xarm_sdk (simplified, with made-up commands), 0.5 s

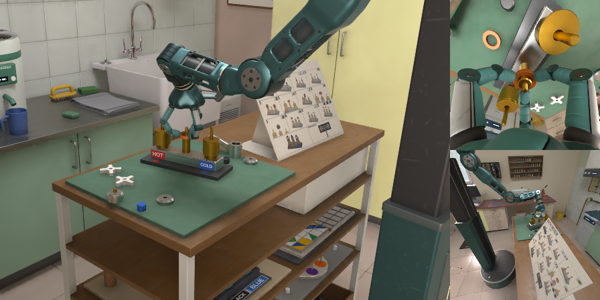R 582 15 101, 0 0 -100, -30 95 0, 34, tips 0 -26 136, 22 13 135, -22 13 135. Base. Camera -417 900 568, 65 -68 -35, -71 -70 4
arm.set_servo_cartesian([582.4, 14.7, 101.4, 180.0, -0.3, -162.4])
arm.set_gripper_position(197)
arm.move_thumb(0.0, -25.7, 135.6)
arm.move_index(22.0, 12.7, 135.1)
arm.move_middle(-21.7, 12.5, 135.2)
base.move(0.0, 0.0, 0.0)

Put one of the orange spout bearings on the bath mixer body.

arm.set_servo_cartesian([582.2, 14.4, 55.9, 180.0, -0.2, -162.4])
arm.set_gripper_position(112)
arm.move_thumb(0.0, -17.7, 131.1)
arm.move_index(10.0, 7.7, 129.1)
arm.move_middle(-9.7, 7.5, 129.3)
